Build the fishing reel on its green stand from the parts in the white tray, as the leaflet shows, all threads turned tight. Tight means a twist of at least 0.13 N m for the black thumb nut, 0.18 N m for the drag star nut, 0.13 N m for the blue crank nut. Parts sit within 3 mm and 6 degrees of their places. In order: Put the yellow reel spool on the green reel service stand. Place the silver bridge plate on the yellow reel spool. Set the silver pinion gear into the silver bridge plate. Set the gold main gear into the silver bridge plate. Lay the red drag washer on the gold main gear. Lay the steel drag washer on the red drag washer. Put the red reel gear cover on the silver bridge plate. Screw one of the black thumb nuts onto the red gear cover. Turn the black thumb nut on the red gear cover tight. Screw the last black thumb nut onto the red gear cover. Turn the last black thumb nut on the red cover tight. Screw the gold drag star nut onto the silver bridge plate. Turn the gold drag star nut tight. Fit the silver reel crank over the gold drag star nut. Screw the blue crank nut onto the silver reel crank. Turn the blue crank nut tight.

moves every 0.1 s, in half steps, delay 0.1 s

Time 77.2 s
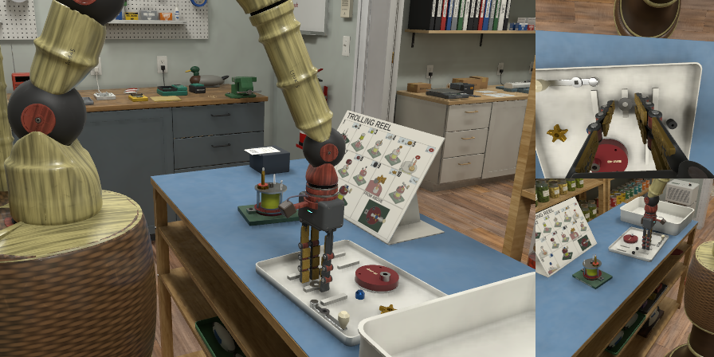C518 R527634491499600500448500585040e477473485

hold
hold
hold
hold
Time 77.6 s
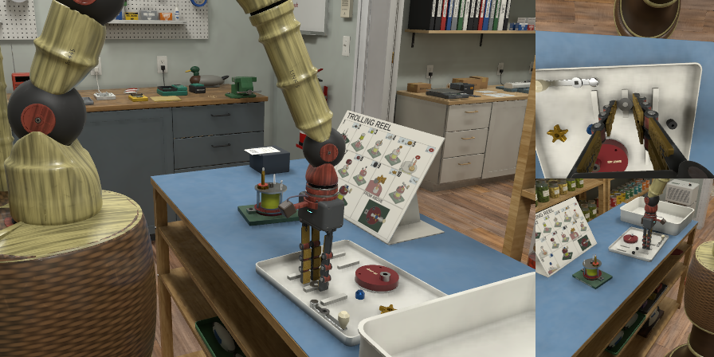C518 R527634491499600500448500585028e477473484

hold
hold
R498498500500500498494
hold
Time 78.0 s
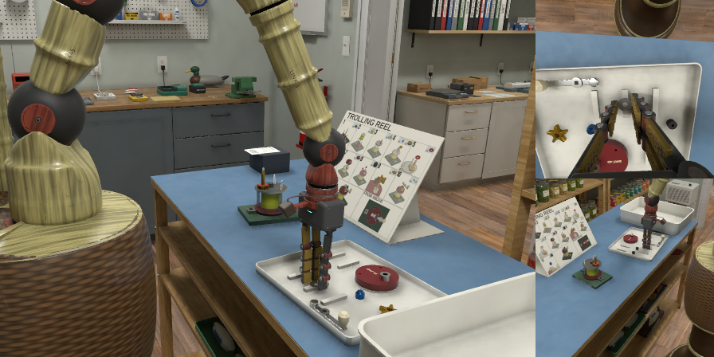C518 R528634491499600500448500585026e477473484

hold
hold
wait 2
R498474502
R498446502
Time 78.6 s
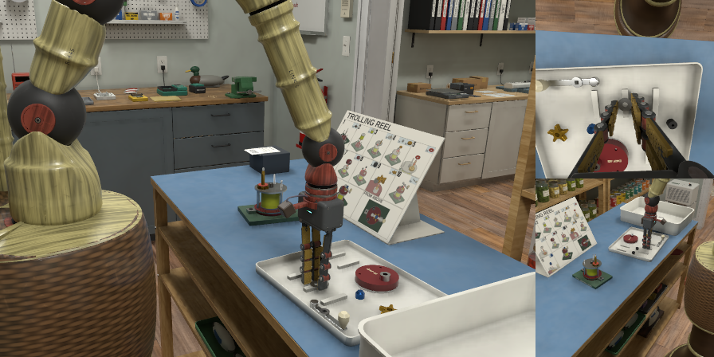C518 R528633491500600500448500585025e477472484

R496420510500502500500
R490410524500504502500
R483410550500506502500
R479414572500506500500
